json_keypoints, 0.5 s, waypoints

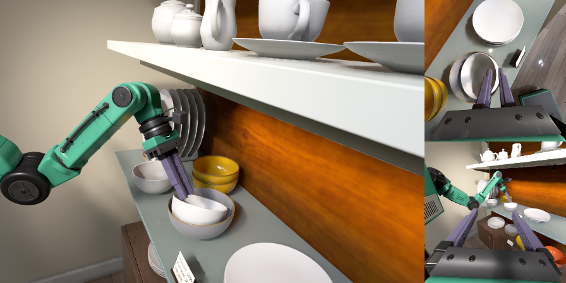R 388 -66 1173, 0 100 -7, 99 -1 -10, 80. L 525 423 1038, 53 -12 -84, -21 -98 1, 13. Camera 718 -58 1351, -26 90 -34, 95 30 7
{"right": {"points": [387.7, -185.5, 1181.5, 338.1, -65.4, 1178.2, 437.5, -66.2, 1167.8]}, "left": {"points": [461.2, 437.5, 1138.6, 521.6, 406.6, 1038.2, 528.4, 438.9, 1037.8]}}

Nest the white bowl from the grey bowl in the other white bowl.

{"right": {"points": [387.5, -184.8, 1181.6, 337.9, -64.7, 1178.3, 437.4, -65.5, 1168.0]}, "left": {"points": [442.6, 477.1, 1128.1, 504.0, 417.6, 1042.3, 510.6, 448.3, 1032.1]}}
